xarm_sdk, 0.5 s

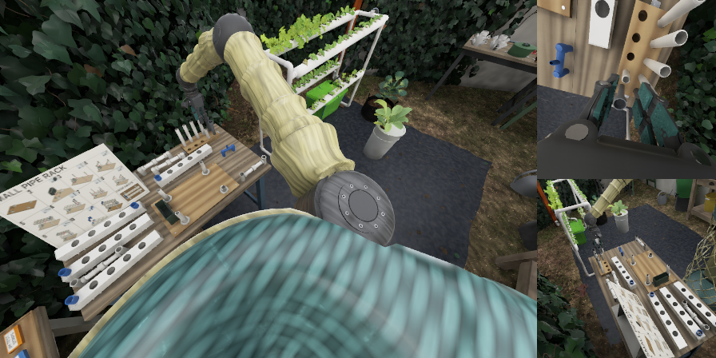R 937 -518 180, 1 0 -100, 99 -12 1, 34. Base. Camera 93 -57 853, 34 -44 -83, -80 -60 0
arm.set_servo_cartesian([936.5, -518.3, 180.4, 179.6, 0.1, 82.9])
arm.set_gripper_position(262)
base.move(0.0, 0.0, 0.0)

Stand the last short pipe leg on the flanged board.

arm.set_servo_cartesian([934.9, -516.6, 113.9, 179.6, 0.1, 82.9])
arm.set_gripper_position(216)
